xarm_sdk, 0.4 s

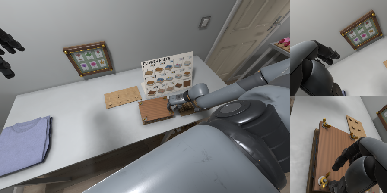R 338 -359 116, 0 -1 -100, 64 77 -1, 8, tips 17 29 123, 25 64 125, 6 44 75, -13 40 67. L 497 162 578, 0 0 -100, -100 0 0, 96, tips 17 13 122, 29 -106 123, 6 -107 125, -18 -107 121. Base. Head -28 55. Camera 114 -34 758, 50 -27 -82, -47 -88 0
right.set_servo_cartesian([338.1, -359.1, 115.9, -179.5, 0.7, 140.1])
right.set_gripper_position(75)
right.move_thumb(16.9, 28.8, 123.5)
right.move_index(25.0, 63.8, 125.1)
right.move_middle(5.6, 43.6, 75.1)
right.move_ring(-13.1, 40.2, 66.9)
left.set_servo_cartesian([496.9, 161.7, 578.0, -180.0, 0.0, -90.0])
left.set_gripper_position(850)
left.move_thumb(16.9, 12.7, 122.0)
left.move_index(29.1, -106.0, 123.5)
left.move_middle(5.6, -106.9, 124.6)
left.move_ring(-18.0, -107.0, 121.0)
base.move(0.0, 0.0, 0.0)
head.move(-28.0, 55.1)

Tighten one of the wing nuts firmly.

right.set_servo_cartesian([338.0, -357.7, 114.0, -179.9, 0.3, 147.5])
right.set_gripper_position(73)
right.move_thumb(16.2, 29.3, 124.1)
right.move_index(24.9, 63.8, 125.2)
right.move_middle(5.6, 43.7, 75.2)
right.move_ring(-13.1, 40.2, 67.0)
left.set_servo_cartesian([497.0, 161.8, 577.9, -180.0, 0.0, -90.0])
head.move(-28.2, 55.1)
